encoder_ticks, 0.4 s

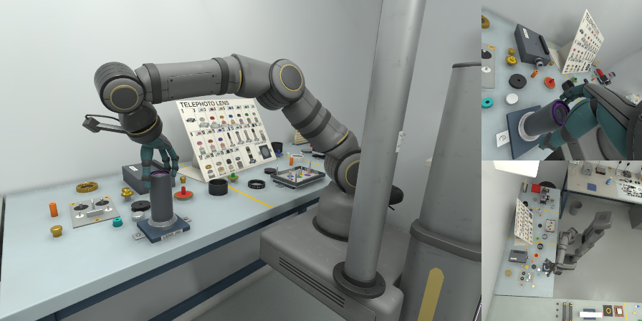R joints -50 39 36 64 -47 110 136, 291 380 123, 0 0 -100, 54 -84 0, 74, tips 12 -4 104, 20 83 105, 5 82 105. Torso joints 462. Base. Camera -226 589 314, 74 -62 -27, -64 -77 2
1484,2491,2453,2782,1517,3303,3593,74,12,-4,104,20,83,105,5,82,105,462,0,0,2048

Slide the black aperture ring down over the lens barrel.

1561,2356,2488,2912,1489,3187,3408,74,12,-4,104,20,83,105,5,82,105,462,0,0,2048
